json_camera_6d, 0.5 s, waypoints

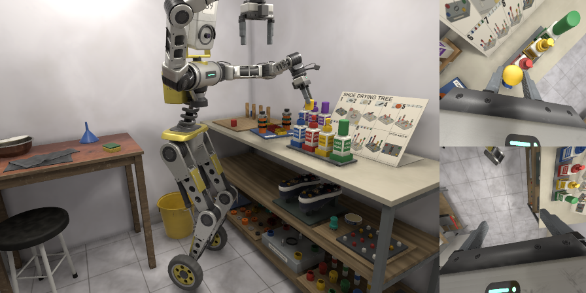R 134 -379 1006, 5 95 30, 85 -19 49, 110. L 435 -223 1355, 38 92 7, -50 28 -82, 40. Base. Camera 1231, -4 -95 -30
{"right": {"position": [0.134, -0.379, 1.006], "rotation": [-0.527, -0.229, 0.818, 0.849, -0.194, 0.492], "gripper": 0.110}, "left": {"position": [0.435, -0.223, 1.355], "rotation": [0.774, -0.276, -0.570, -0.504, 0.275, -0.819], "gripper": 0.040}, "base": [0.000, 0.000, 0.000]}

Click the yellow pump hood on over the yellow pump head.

{"right": {"position": [0.134, -0.379, 1.006], "rotation": [-0.527, -0.230, 0.818, 0.849, -0.195, 0.492], "gripper": 0.110}, "left": {"position": [0.482, -0.175, 1.232], "rotation": [0.744, -0.273, -0.610, -0.549, 0.271, -0.791], "gripper": 0.001}, "base": [0.000, 0.000, 0.000]}
